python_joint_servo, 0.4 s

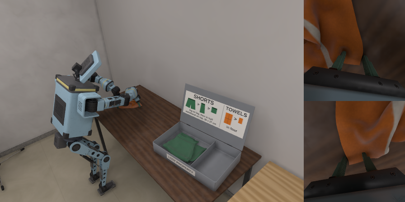R joints 94 0 -86 45 62 -72 -109, 643 -33 15, 21 -3 -98, 37 93 5, 47. L joints 105 25 -109 96 76 -69 -2, 480 109 14, 5 2 -100, -97 -22 -5, 51. Torso joints 426. Base. Camera -434 -1670 1267, 52 67 -53, 75 -65 -9
right.servo_j([1.645, 0.000, -1.495, 0.788, 1.080, -1.253, -1.908])
right.gripper.move(0.047)
left.servo_j([1.841, 0.440, -1.906, 1.673, 1.319, -1.202, -0.032])
left.gripper.move(0.051)
torso.move(0.426)
base.move(0.000, 0.000, 0.000)

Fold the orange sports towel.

right.servo_j([1.641, -0.001, -1.490, 0.777, 1.085, -1.247, -1.919])
right.gripper.move(0.019)
left.servo_j([1.837, 0.442, -1.903, 1.667, 1.322, -1.196, -0.038])
left.gripper.move(0.012)
